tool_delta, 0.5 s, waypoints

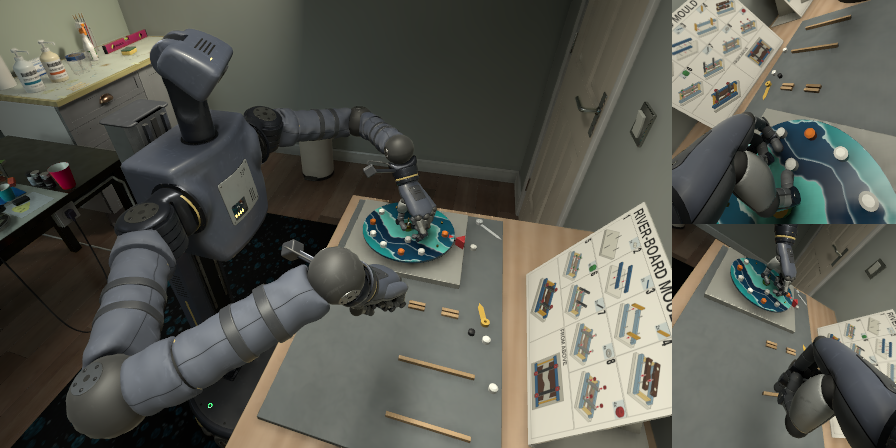R 36 556 423, 0 100 0, 62 0 78, 0, tips 21 44 80, 17 48 124, 6 44 75, -10 40 66, -23 39 60. L 158 667 745, -9 99 -5, -52 0 85, 14, tips 17 -26 106, 17 -68 108, 6 -43 74, -10 -40 66, -21 -39 60. Base. Camera 742, -3 64 77, 100 5 0

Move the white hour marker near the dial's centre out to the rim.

R500500500t500500500i500500500m500500500r500500500l500500500 L497500524500499500501t499501500i500500500m500500500l500500500 B500500500
